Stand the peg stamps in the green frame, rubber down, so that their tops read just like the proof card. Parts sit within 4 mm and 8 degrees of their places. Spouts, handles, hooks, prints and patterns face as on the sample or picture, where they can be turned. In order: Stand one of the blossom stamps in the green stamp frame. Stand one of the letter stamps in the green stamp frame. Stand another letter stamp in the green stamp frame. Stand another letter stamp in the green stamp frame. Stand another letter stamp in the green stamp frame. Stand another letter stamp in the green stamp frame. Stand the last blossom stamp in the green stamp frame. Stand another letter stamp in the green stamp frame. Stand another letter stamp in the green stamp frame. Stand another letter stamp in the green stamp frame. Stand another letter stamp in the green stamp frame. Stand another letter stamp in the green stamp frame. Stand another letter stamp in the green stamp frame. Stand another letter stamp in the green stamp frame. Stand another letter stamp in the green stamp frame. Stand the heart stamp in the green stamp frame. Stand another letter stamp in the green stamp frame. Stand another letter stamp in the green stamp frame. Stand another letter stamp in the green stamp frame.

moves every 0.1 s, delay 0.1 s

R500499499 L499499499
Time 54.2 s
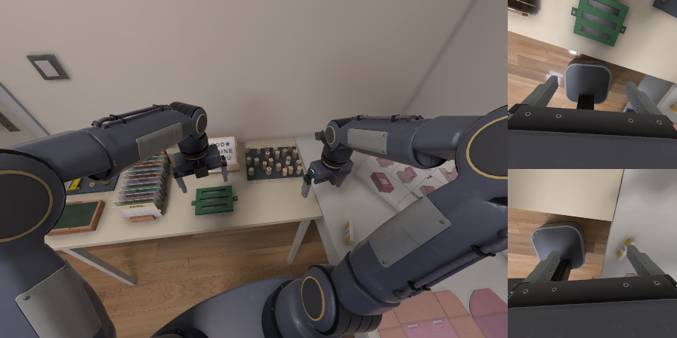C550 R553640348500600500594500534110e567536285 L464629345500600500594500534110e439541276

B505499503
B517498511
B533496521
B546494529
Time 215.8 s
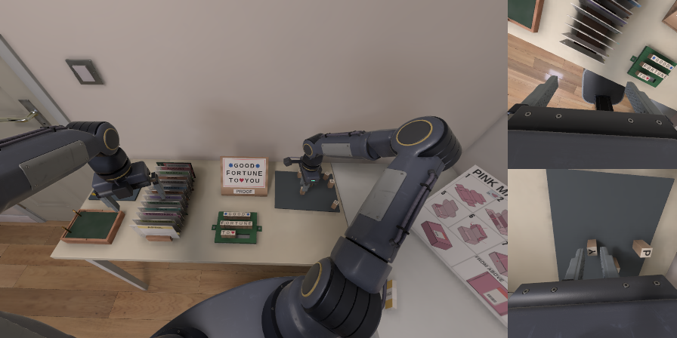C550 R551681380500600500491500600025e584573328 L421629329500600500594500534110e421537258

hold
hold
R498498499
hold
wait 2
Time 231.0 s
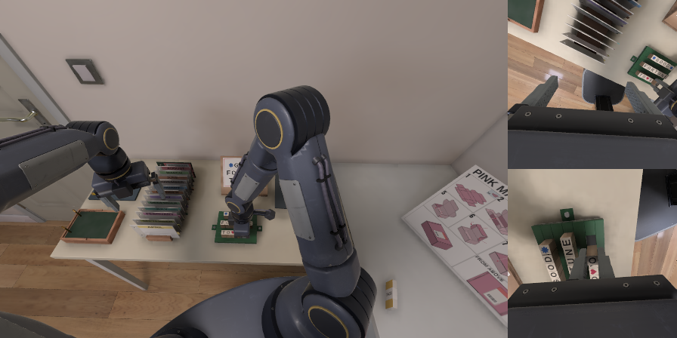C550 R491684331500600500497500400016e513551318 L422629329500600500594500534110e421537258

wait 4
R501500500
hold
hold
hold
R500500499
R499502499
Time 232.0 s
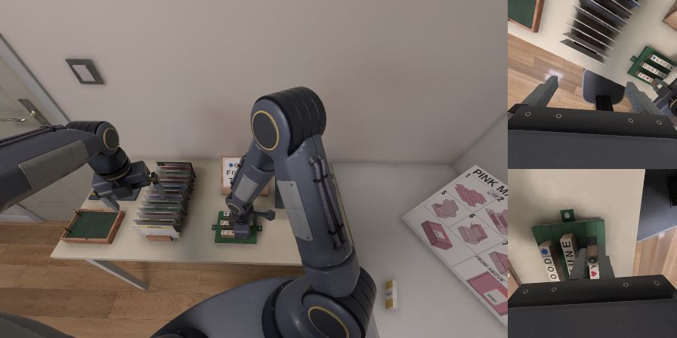C550 R491684331500600500497500400016e513552318 L422629329500600500594500534110e421537258

R498504500
R499504500
R500504500
R501504499
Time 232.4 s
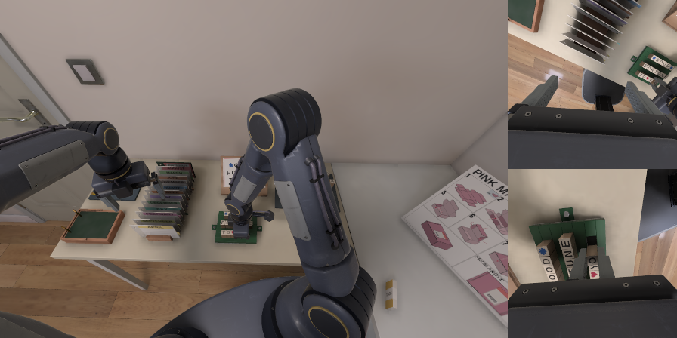C550 R491686331500600500497500400016e511553319 L422629329500600500594500534110e421537258

R500504499
R499504499
R499503499
hold
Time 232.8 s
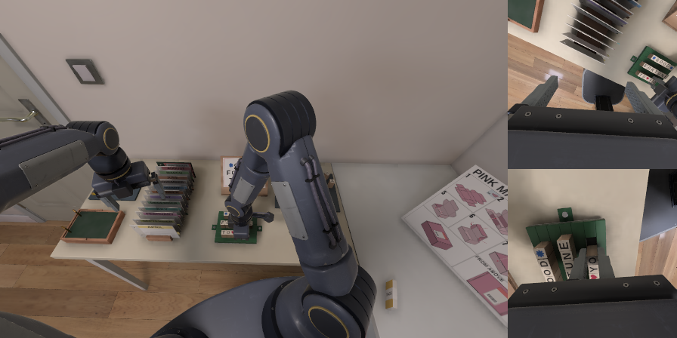C550 R490688331500600500497500400016e510554320 L422629329500600500594500534110e421537258

hold
hold
R501500499500500500510
R501500499500500500509
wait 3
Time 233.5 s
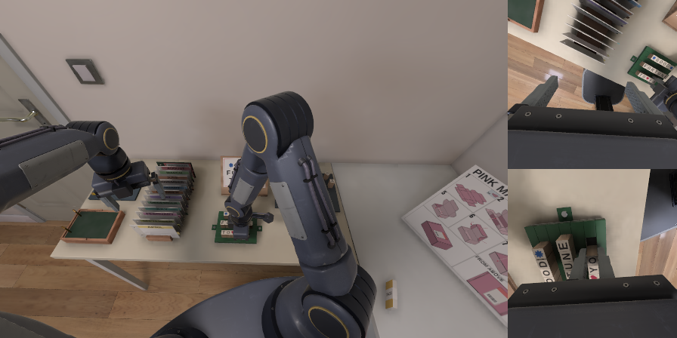C550 R490688331500600500497500400020e510555320 L422629329500600500594500534110e421537258

hold
R500497500
R500494500
R500489500
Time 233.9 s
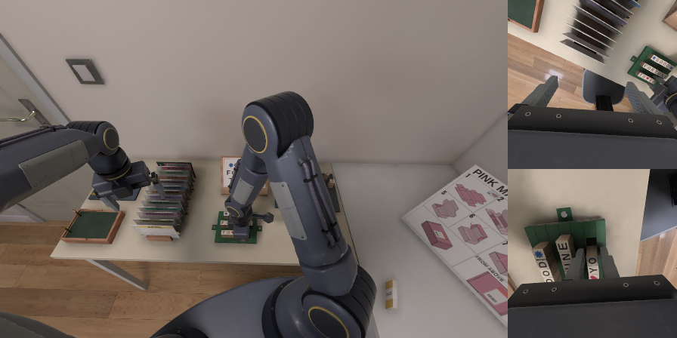C550 R490688331500600500497500400025e510554319 L422629329500600500594500534110e421537258

R501484499
R504481501500499500500
R509482506500498500500
R520486515500495500500
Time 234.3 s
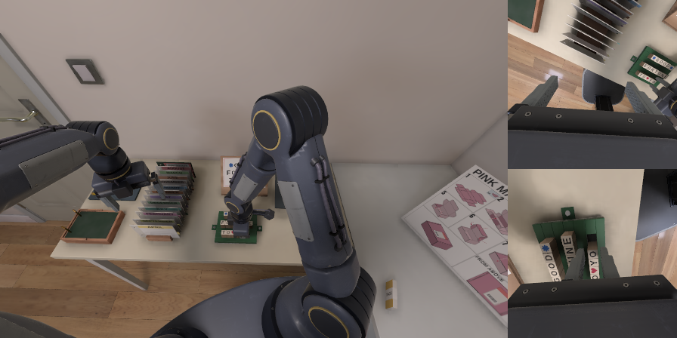C550 R491681332500600500498500400025e517549317 L422629329500600500594500534110e421537258

R534492525500492500500
R545497533500490500500
R551499537500489500500
R554499539500489500500
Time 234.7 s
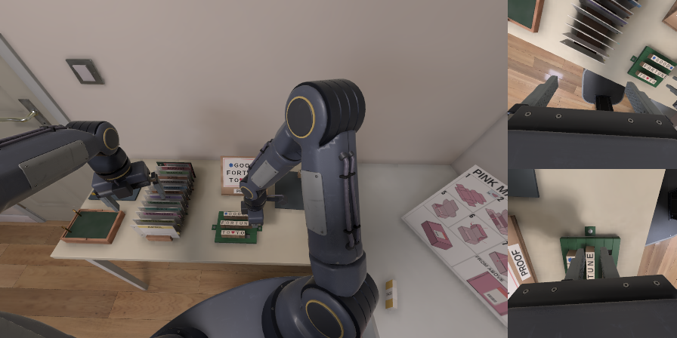C550 R506678343500600500510500401025e534549322 L422629329500600500594500534110e421537258

R555499539500488500500
R553500538500488500500e544511510
R553500539500488500500e541513509
R553499539500489500500e536514507
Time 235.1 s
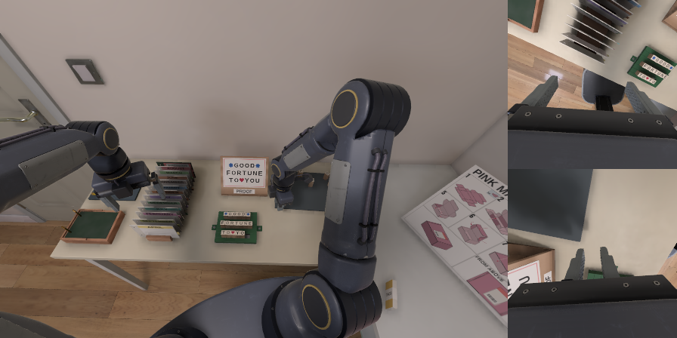C550 R529679360500600499527499404025e553554326 L421629329500600500594500534110e421537258

R553499538501489500500e533516506
R552500538501488500500e530518507
R553500539501488499500e527521509
R552501538500488499500
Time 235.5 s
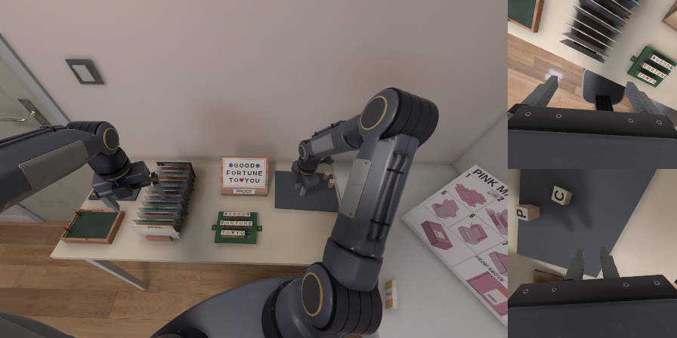C550 R552678377499600500543500410025e566561329 L421629329500600500594500534110e421537257

R552502538500488500500
R548503536501489500500
R544503532501490500500
R534502524501493500500
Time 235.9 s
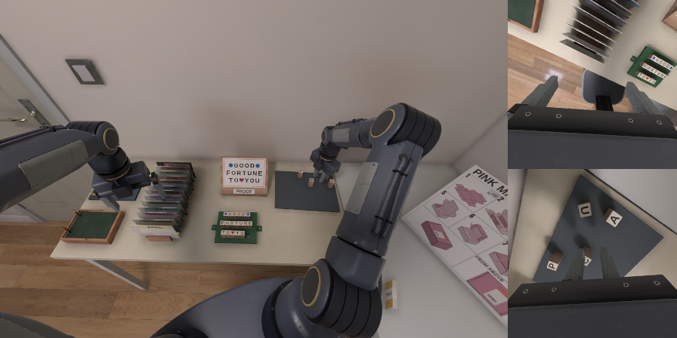C550 R573680393500600500558500418025e575573333 L421629329500600500594500534110e421537257

R519502514500496500500
R507500505500498499500
R502499501
hold
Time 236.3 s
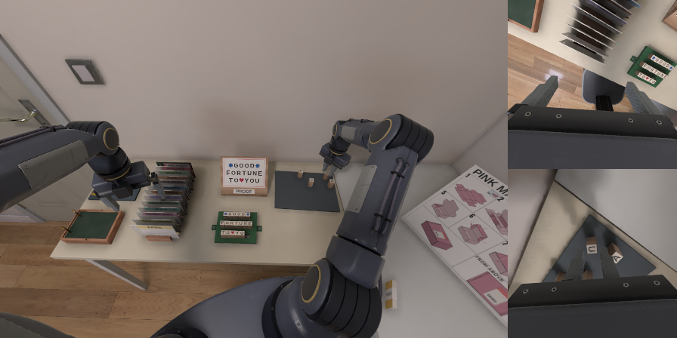C550 R581681399500600499562500422025e577577335 L421629329500600500594500534110e421537257

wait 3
R499499499
R498498499
hold
hold
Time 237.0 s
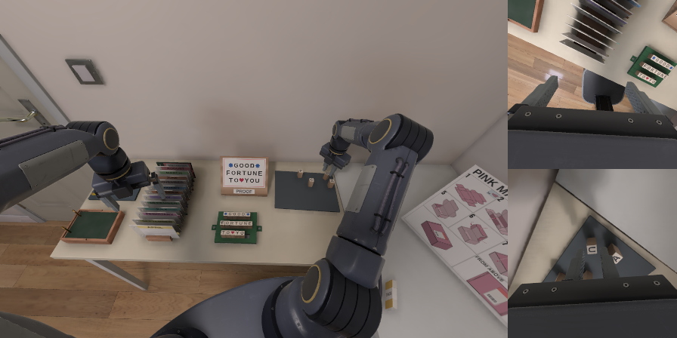C550 R581681399500600499562500422025e576577335 L421629329500600500594500534110e421537257

hold
R500503498
R500507498
R500512499
R499513499
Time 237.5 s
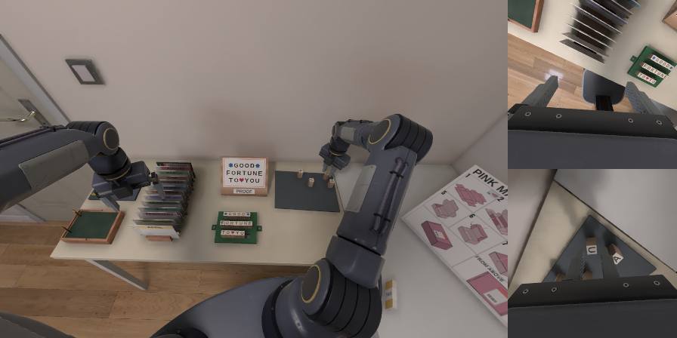C550 R581683399500600499562500422025e577578336 L421629329500600500594500534110e421537257

R499511499
R500507499
R500504499
hold
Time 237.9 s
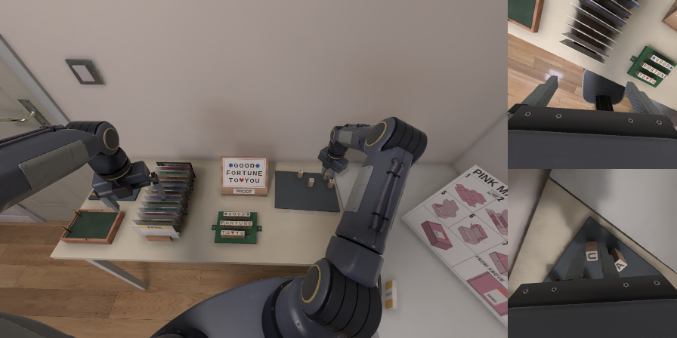C550 R581687399500600499562499422025e577581337 L421629329500600500594500534110e421537257

hold
hold
R499498499501500500475
hold
hold
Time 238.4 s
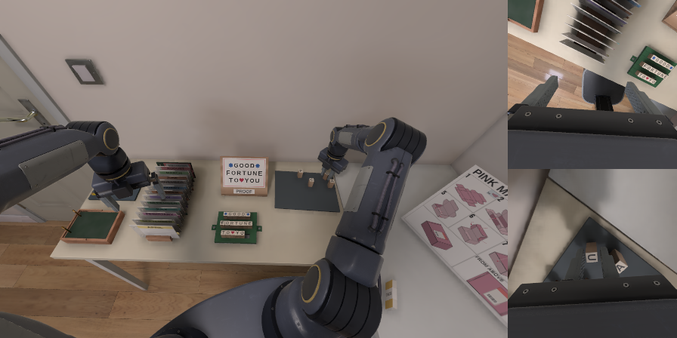C550 R581688399500600500562500422025e577580337 L421629329500600500594500534110e421537257

hold
hold
hold
R500496499
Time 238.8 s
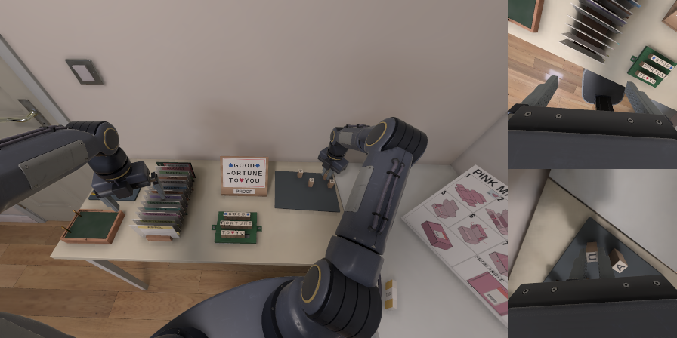C550 R581688399500600500562500422016e577580337 L421629329500600500594500534110e421537257

R500490499
R499481499
R499473499
R496469496500497500500
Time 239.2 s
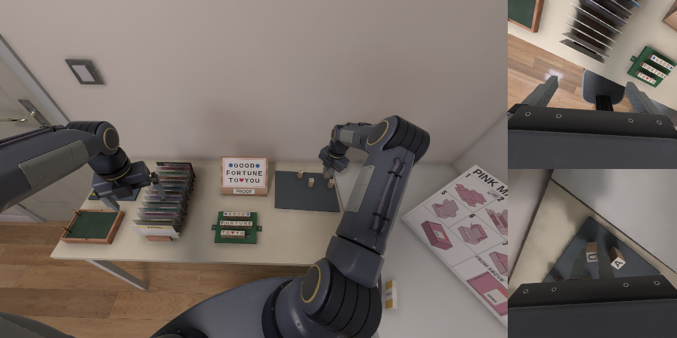C550 R580682399500600500562500422016e576576335 L421629329500600500594500534110e421537257

R489470491500492500500
R477477482500482500500e499478485
R464486471500471500500e499477483
R455494463500464500500
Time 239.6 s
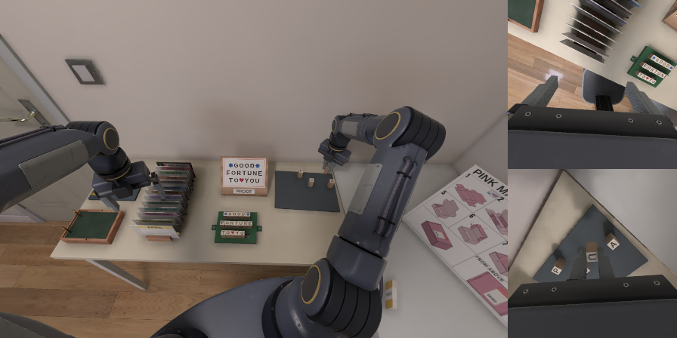C550 R574672393500600500576500435016e576566328 L421629329500600500594500534110e421537257

R451497460499460500500
R449499458499458500500
R448499458500457500500
R447499458500457500500
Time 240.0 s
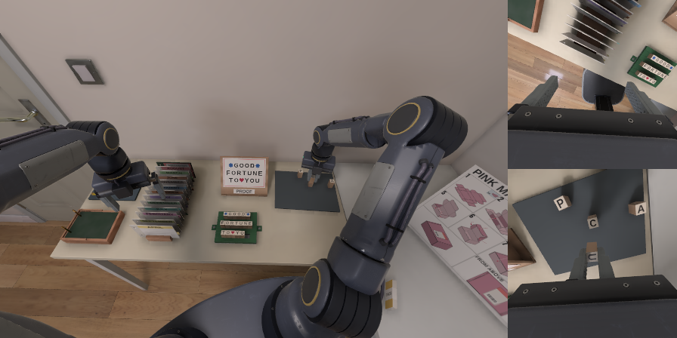C550 R553671377500600500599500490016e572558322 L421629329500600500594500534110e421537258

R448499458499458500500e492492496
R449499458499459500500
R448499457500458501500
R447500458500457501500
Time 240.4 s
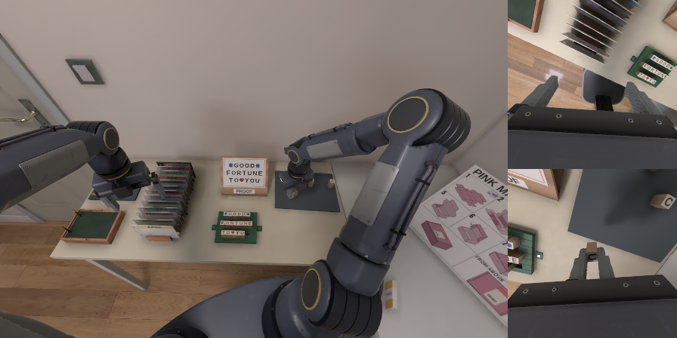C550 R531671359500600500587499550016e567554321 L421629329500600500594500534110e421537258

R448500458499457500500
R450501459499459500500
R450503459500460500500e475507517
R454509462500463501500
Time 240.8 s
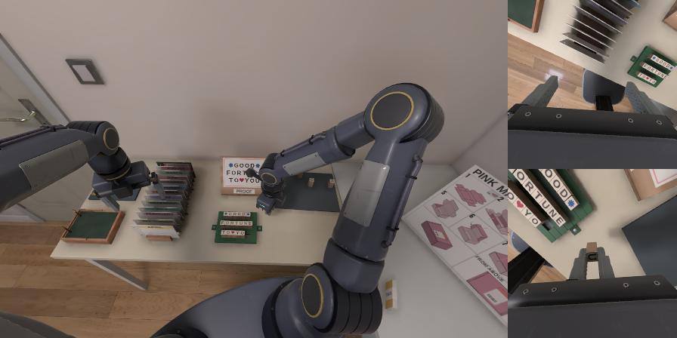C550 R509671342500600500540500591016e557555326 L421629329500600500594500534110e421537258

R464515471500471501500
R478520481500481500500
R490523490500491500500
R497521496
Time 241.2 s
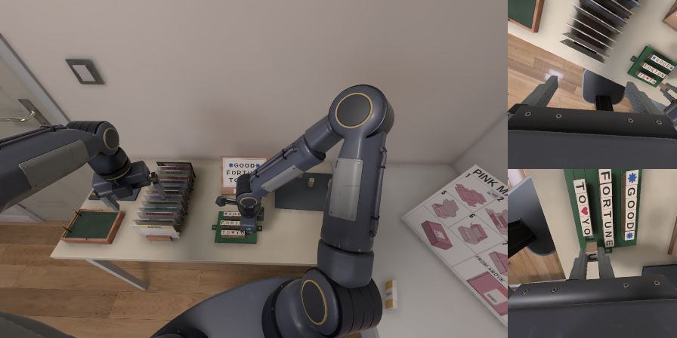C550 R496678331501600500503500600016e546561334 L422629329500600500594500534110e421537258

R500515499500500500500
R500508500
R500503500500500500500
hold
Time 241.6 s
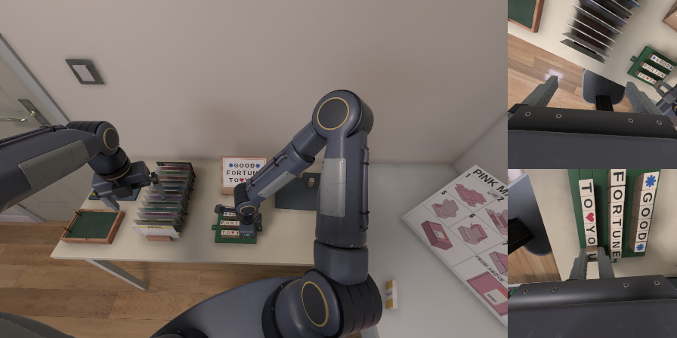C550 R495684331500600500503500600016e543564337 L422629329500600500594500534110e421537257

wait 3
R501500499
R501500500
hold
hold
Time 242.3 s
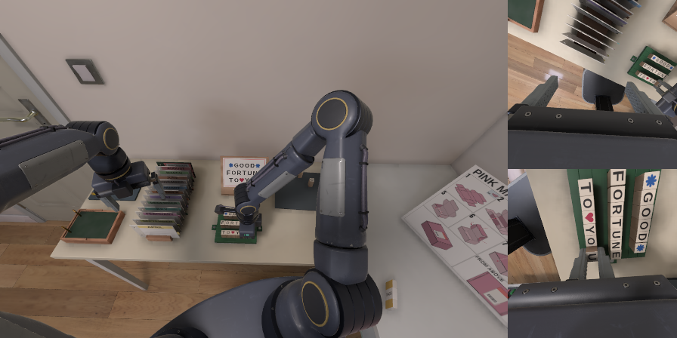C550 R495684331500600500502500600016e543564337 L422629329500600500594500534110e421537258

hold
R500500499
R499502499
R498504499
R499504499
R500504499
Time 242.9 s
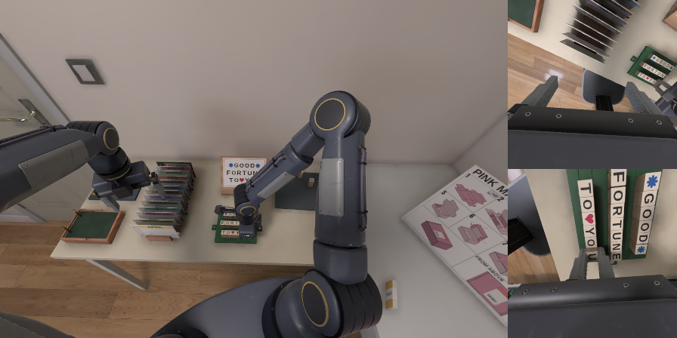C550 R495686331500600500502500600016e542565338 L422629329500600500594500534110e421537258

R500504499
R500504499
R500505499
R500504499
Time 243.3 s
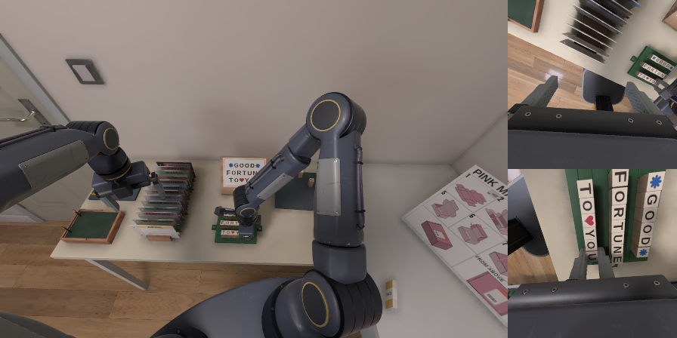C550 R495688331500600500502500600016e541567339 L421629329500600500594500534110e421537258

hold
hold
R500500499500500500511
hold
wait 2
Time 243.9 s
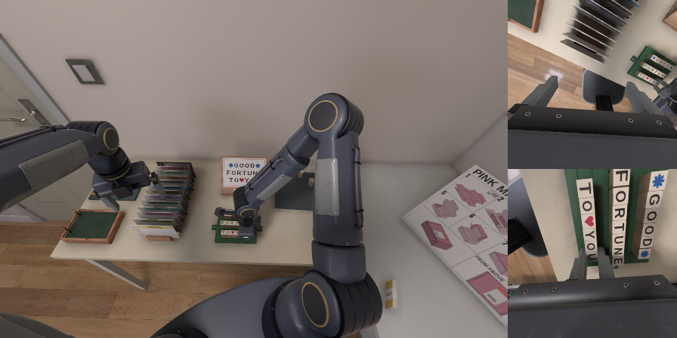C550 R495688331500600500502500600021e540567339 L421629329500600500594500534110e421537258

hold
hold
R501496500
R501489500
R500477499
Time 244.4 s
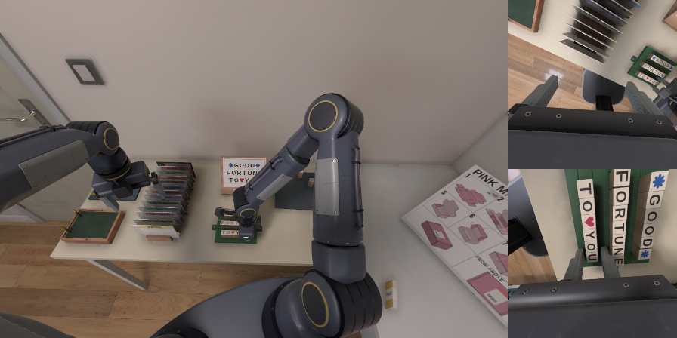C550 R495687331500600500502500600027e542566338 L422629329500600500594500534110e421537257

R500464499
R497452497e523475477
R491444492e521474473
R484441487
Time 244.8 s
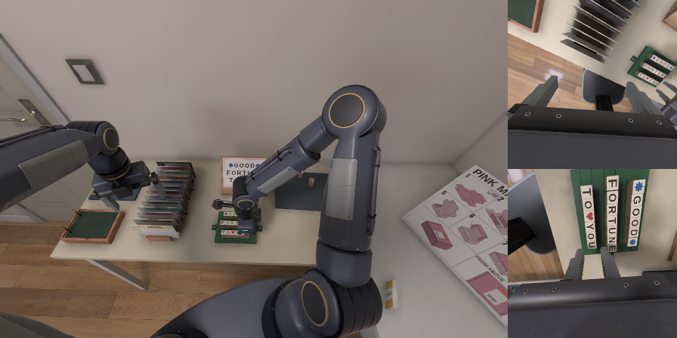C550 R494671330500600500503500600027e550555328 L421629329500600500594500534110e421537258

R476442482
R476449483
R482456487
R492472493
